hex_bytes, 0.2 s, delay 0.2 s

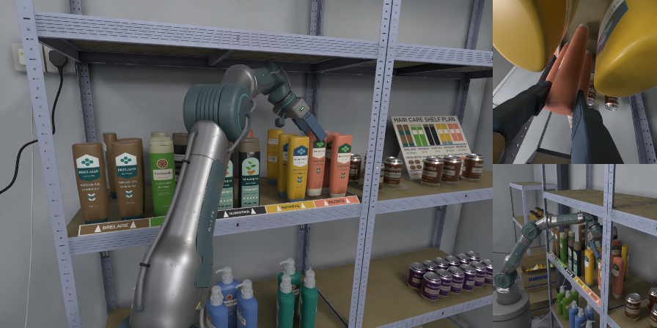R 229 108 914, 65 73 21, -32 1 95, 39. Base. Camera 1333, 0 22 98, 100 -1 0

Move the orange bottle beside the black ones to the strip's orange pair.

8377A682F8267FC812FFF800800800
